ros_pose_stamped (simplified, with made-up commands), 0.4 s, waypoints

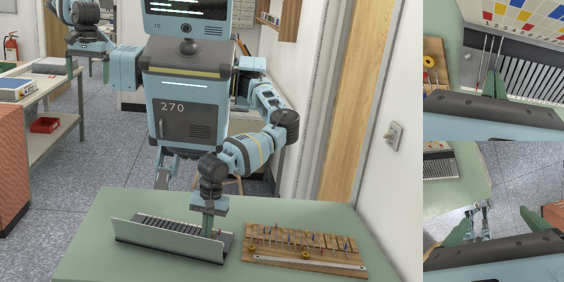R 365 -293 1171, 0 0 -100, 0 -100 0, 110. L 593 161 787, 5 0 -100, -16 -99 0, 2. Base. Camera 1640 227 1477, -93 -7 -35, -10 99 8
right_pose: {position: {x: 0.3645, y: -0.2926, z: 1.1707}, orientation: {x: -1.000, y: 0.000, z: -0.001, w: 0.000}}
right_gripper: {position: 0.1100}
left_pose: {position: {x: 0.5932, y: 0.1607, z: 0.7874}, orientation: {x: -0.996, y: 0.080, z: -0.027, w: 0.000}}
left_gripper: {position: 0.0015}
base: {forward: 0.0000, left: 0.0000, turn_left: 0.000}

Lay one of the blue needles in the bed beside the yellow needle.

right_pose: {position: {x: 0.3646, y: -0.2927, z: 1.1706}, orientation: {x: -1.000, y: 0.000, z: -0.001, w: 0.000}}
left_pose: {position: {x: 0.5880, y: 0.1616, z: 0.7803}, orientation: {x: -0.997, y: 0.080, z: -0.017, w: 0.002}}
left_gripper: {position: 0.0000}
